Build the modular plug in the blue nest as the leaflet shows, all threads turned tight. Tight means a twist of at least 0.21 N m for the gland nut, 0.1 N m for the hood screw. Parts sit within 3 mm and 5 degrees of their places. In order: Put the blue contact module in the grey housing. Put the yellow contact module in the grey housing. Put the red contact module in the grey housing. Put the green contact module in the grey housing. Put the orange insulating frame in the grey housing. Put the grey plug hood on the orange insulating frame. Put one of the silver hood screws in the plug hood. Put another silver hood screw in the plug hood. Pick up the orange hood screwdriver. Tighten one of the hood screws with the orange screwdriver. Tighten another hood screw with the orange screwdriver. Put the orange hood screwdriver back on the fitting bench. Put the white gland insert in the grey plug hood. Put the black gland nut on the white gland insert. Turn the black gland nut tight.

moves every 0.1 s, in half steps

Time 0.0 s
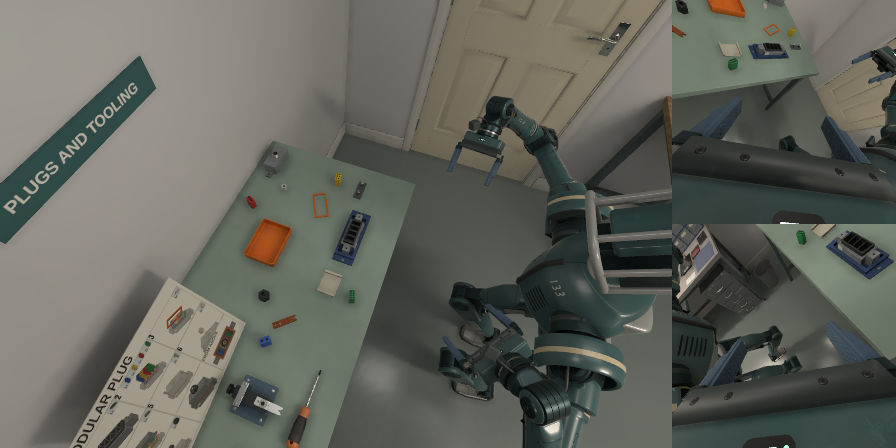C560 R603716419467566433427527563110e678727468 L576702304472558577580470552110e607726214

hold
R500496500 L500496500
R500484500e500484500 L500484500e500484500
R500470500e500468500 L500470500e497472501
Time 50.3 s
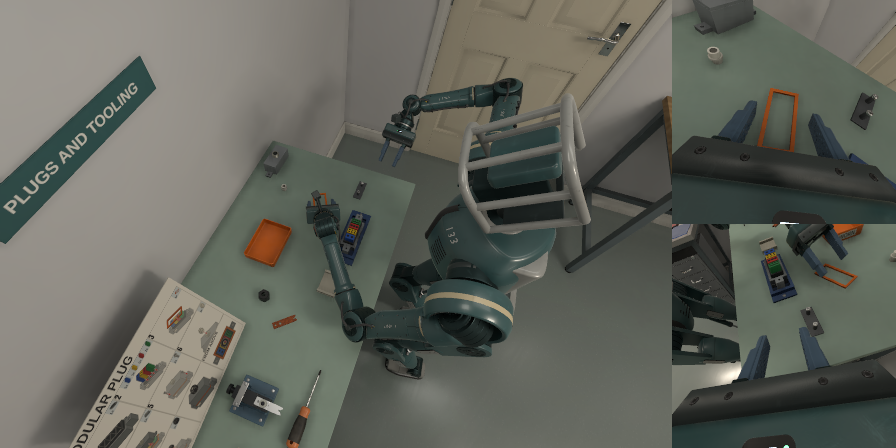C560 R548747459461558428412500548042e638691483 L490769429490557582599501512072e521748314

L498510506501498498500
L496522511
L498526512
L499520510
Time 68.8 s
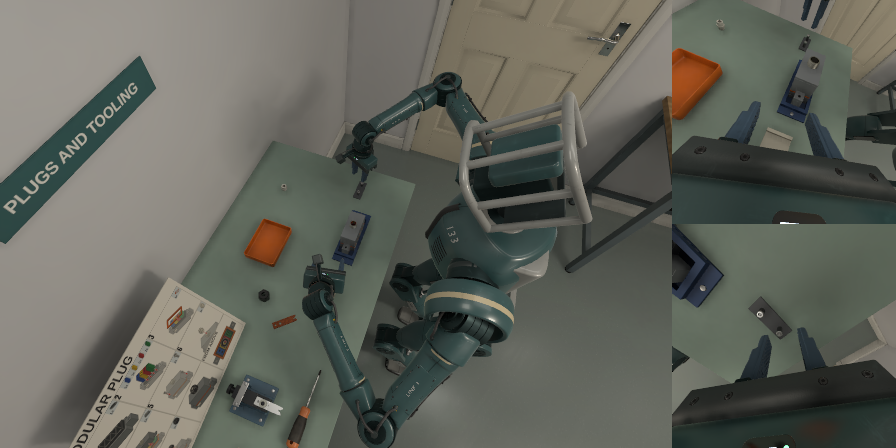C560 R524761453500600499434501575037e589690486 L499747362512557581599500485063e529732254

R500524500500500500500
R500518500
hold
hold
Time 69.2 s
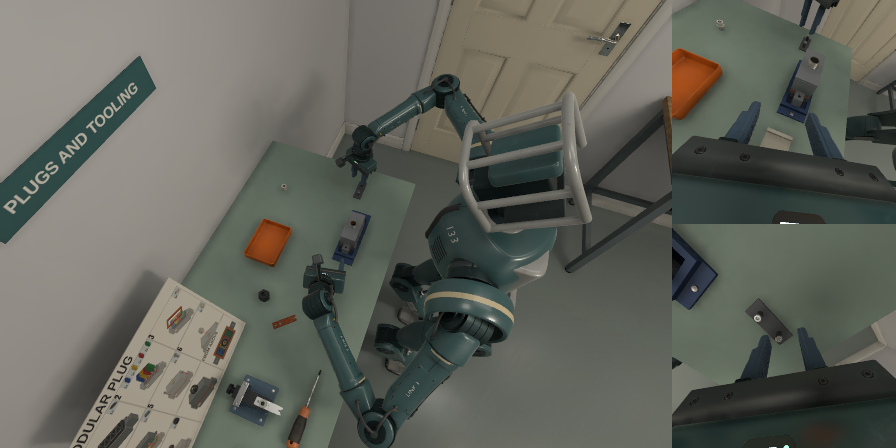C560 R524765453500600499434501575037e589691486 L499747362512557581599500485063e529732254

hold
R513508498500500500489
R524518497
R519526500
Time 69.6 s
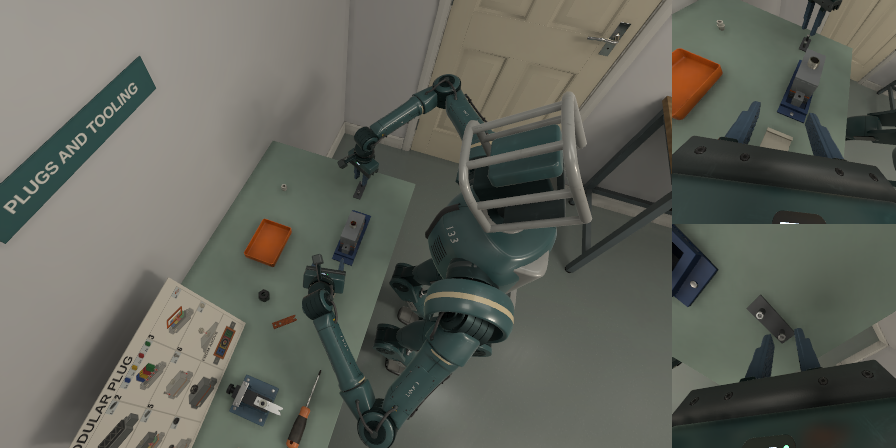C560 R526767453500600499434500575026e590692486 L499747362512557581599500485063e529732254

R506526500
R500516500
hold
hold
R500500500500500500497
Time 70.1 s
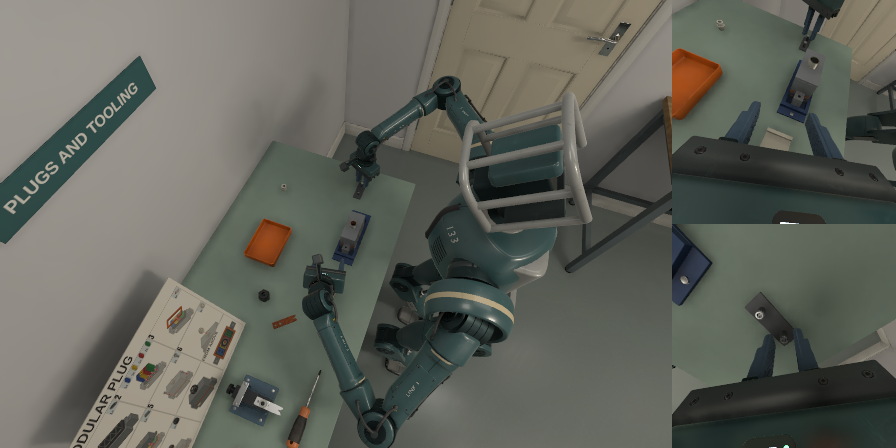C560 R527770453500600499434500575026e591693486 L499747362512557581599500485063e529732254

hold
hold
R500500500500500500497
hold
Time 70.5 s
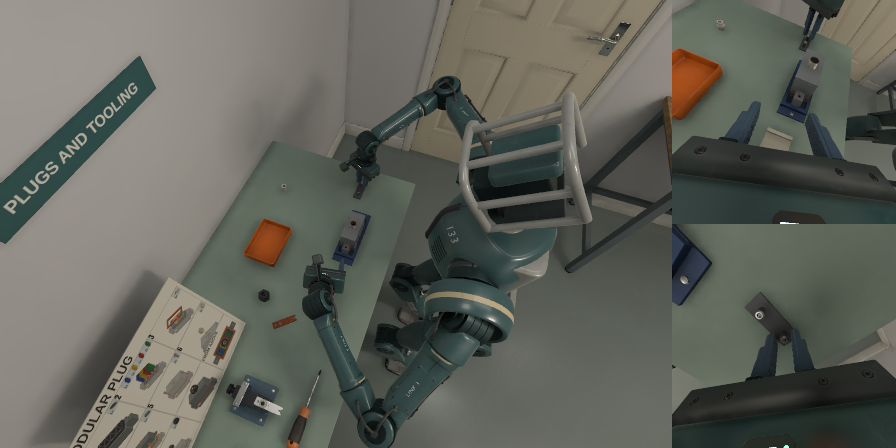C560 R527770453500600499434501575020e591693486 L499747362512557581599500485063e529732254

R500500500500500500497
hold
R500500500500500500497
hold
